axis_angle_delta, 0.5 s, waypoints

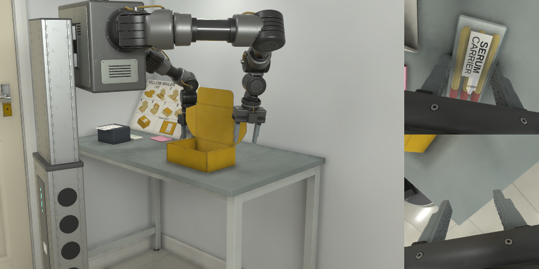R 512 -177 146, -4 17 -98, 96 -28 -8, 60. L 615 444 17, 0 0 -100, 25 -97 0, 55. Base. Camera -463 -1555 525, 49 85 -21, 87 -50 0

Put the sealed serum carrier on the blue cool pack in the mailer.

right position: 0.0 0.0 -0.1
left position: -4.1 -2.0 5.4; rotation: -0.01 0.01 -1.00 8.3; gripper: 5.0
base: 0.0 0.0 0.0
